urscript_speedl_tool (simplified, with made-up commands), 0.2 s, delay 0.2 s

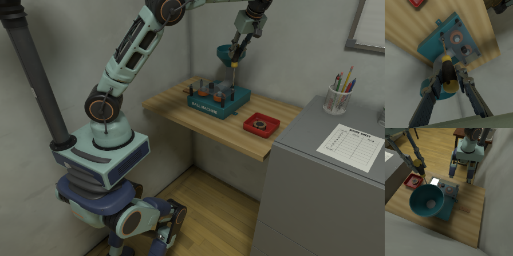R 176 332 1039, -21 88 43, -90 -1 -43, 33. Base. Camera 1425, -1 57 82, 100 2 0

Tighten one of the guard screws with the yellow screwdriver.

speedl(in_tool([-0.008, -0.001, 0.003, 0.02, 0.51, 0.01]), a=5)
rq_move(199)
set_base([0.000, 0.000, 0.00])
